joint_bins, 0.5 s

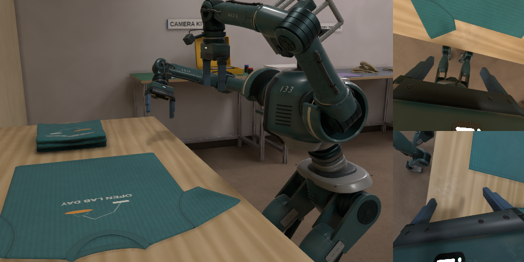R joints 49 87 -33 86 -62 96 -111, 400 -468 933, 15 50 -85, 89 31 34, 110. L joints 139 19 -98 91 137 -98 72, 351 33 1109, 0 0 -100, 0 -100 0, 110. Torso joints 261. Base. Camera 784 1180 1269, -30 -92 -24, -95 31 -1

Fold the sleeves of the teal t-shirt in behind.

216 72 29 103 108 128 179 255 128 128 128 128 128 128 128 255 127 128 128 128
